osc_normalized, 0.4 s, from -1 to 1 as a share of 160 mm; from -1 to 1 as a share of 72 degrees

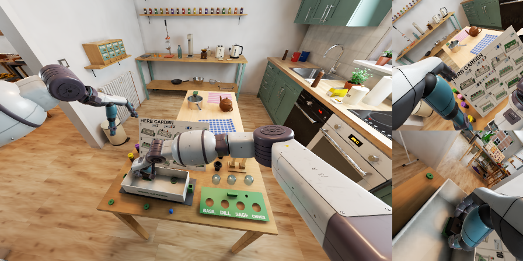R 526 335 48, 14 0 -99, 3 100 0, 53, tips 22 21 153, 33 94 155, 9 94 155. L 603 400 346, 0 0 -100, -98 20 0, 119, tips 22 14 152, 30 -130 154, 6 -130 154. Base. Camera 162 10 713, 75 9 -65, 12 -99 0

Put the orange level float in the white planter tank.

[0.035, -0.083, 0.374, 0.001, 0.000, 0.010, 0.13, -0.006, 0.004, 0.000, 0.000, 0.000, 0.000, 0.000, 0.000, 0.000, 0.000, 0.000, 0.000, 0.000, 0.000, 0.000, -1.00, 0.000, 0.000, 0.000, 0.000, 0.000, 0.000, 0.000, 0.000, 0.000, 0.000, 0.000, 0.000]
